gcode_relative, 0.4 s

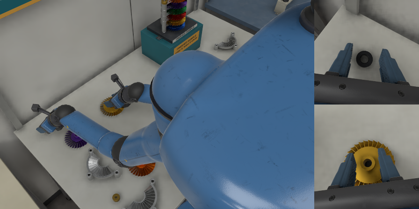R 638 179 44, 65 29 -71, 41 -91 0, 43. L 681 476 33, 59 39 -71, 55 -83 0, 51. Base. Camera -139 421 1004, 53 -33 -78, -54 -84 -1

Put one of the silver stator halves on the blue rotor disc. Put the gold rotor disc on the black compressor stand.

T1 G91 G1 X1.1 Y0.9 Z-12.9 A0.1 B0.3 C0.0 S2.8
T2 G91 G1 X-0.8 Y1.2 Z-12.3 A0.0 B0.0 C0.1 S11.4
